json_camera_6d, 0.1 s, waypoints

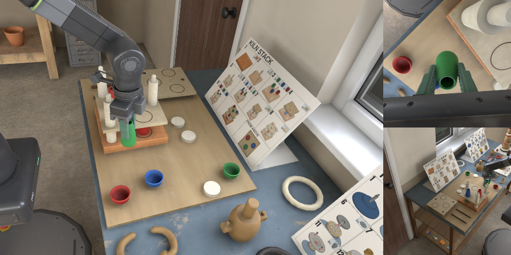R -178 6 826, -12 74 66, 24 -63 74, 34. Base. Camera 724, 13 -74 -66
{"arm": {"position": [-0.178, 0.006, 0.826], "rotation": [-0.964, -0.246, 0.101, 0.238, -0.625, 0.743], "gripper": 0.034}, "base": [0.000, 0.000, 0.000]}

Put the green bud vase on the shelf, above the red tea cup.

{"arm": {"position": [-0.151, -0.078, 0.875], "rotation": [-0.962, -0.257, 0.093, 0.238, -0.623, 0.745], "gripper": 0.029}, "base": [0.000, 0.000, 0.000]}
